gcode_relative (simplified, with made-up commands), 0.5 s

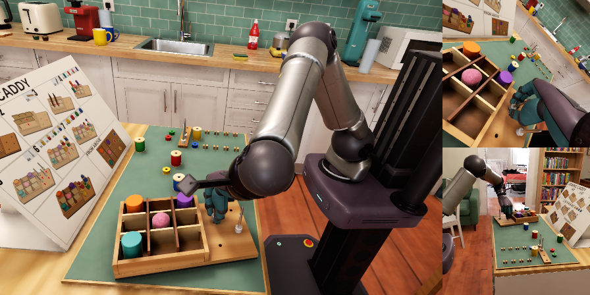R 485 233 903, 1 -3 -100, 23 -97 3, 7, tips 15 35 125, 23 58 125, 7 56 127, -10 43 56, -22 42 51. Base. Camera 551 626 1310, -13 -84 -52, -99 10 10

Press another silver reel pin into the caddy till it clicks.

G91 G1 X0.2 Y-0.3 Z-5.8 A0.0 B0.0 C0.0 S0.0
M100 (thumb) 0.4 2.0 -0.6
M100 (index) -0.1 -1.1 -0.7
M100 (middle) -0.2 -0.8 -1.2
